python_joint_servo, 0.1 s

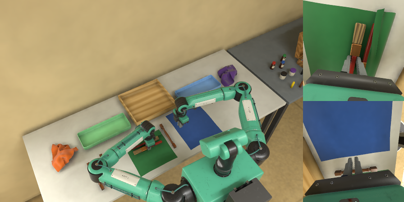R joints 96 30 -95 108 -85 87 -16, 529 -78 74, -1 -1 -100, -100 -5 1, 8. L joints 88 43 -94 115 86 -86 160, 515 162 15, 1 0 -100, 100 -4 0, 19. Torso joints 558. Base. Camera -326 536 1566, 58 -28 -77, -46 -89 -2
right.servo_j([1.684, 0.524, -1.664, 1.878, -1.485, 1.515, -0.273])
right.gripper.move(0.008)
left.servo_j([1.528, 0.745, -1.635, 2.002, 1.493, -1.499, 2.796])
left.gripper.move(0.019)
torso.move(0.558)
base.move(0.000, 0.000, 0.000)

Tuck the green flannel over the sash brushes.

right.gripper.move(0.009)
left.servo_j([1.551, 0.746, -1.615, 2.005, 1.523, -1.524, 2.796])
